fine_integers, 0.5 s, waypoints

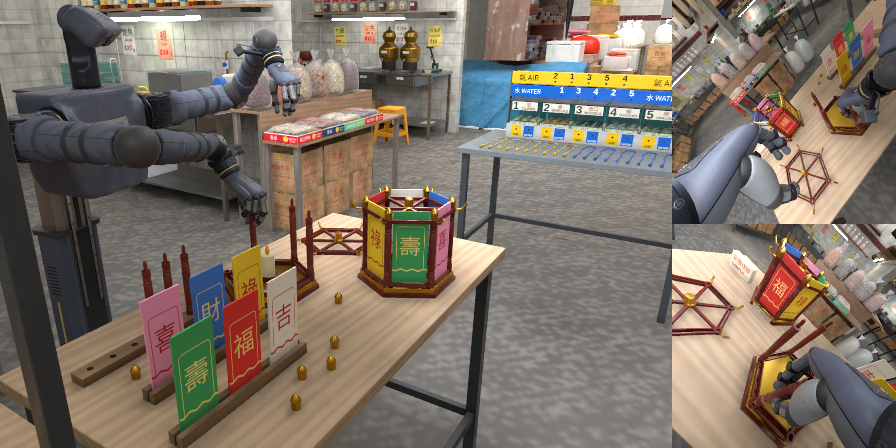R 478 88 153, -2 0 -100, 100 0 -2, 11, tips 15 30 124, 24 54 125, 6 57 126, -10 41 60, -22 40 54. L 448 338 413, 0 0 -100, -87 50 0, 40, tips 15 -19 125, 24 -75 126, 6 -74 125, -10 -40 66, -22 -39 59. Base. Camera 1222 -1136 652, -36 87 -34, 93 38 -1
47759,8823,15275,-22098,-22096,260,1060,1475,3013,12433,2354,5444,12539,577,5702,12569,-964,4118,5998,-2158,4048,5413,44780,33788,41254,15725,-27147,-5,3989,1460,-1942,12468,2391,-7453,12563,611,-7407,12527,-990,-4004,6632,-2153,-3895,5941,0,0,0

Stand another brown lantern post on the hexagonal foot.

47861,8858,14330,-22005,-22018,283,0,1474,3814,12228,2297,5191,12452,575,5189,12354,-964,4218,5898,-2138,4049,5402,44795,33764,41250,15723,-27147,-10,3990,1472,-1928,12469,2413,-7434,12586,608,-7426,12532,-1026,-4024,6576,-2131,-3896,5925,-7,0,-5
